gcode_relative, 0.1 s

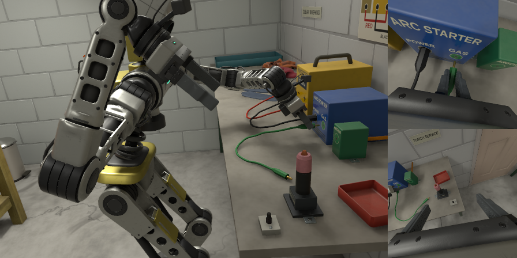R 273 -420 332, 71 0 -71, 0 -100 0, 110. L 565 45 69, 56 4 -83, 7 -100 0, 15. Base. Camera 308 -963 480, -13 92 -37, 99 10 -10

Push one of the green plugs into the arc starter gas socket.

T2 G91 G1 X0.0 Y0.0 Z0.0 A0.0 B0.0 C0.0 S0.0
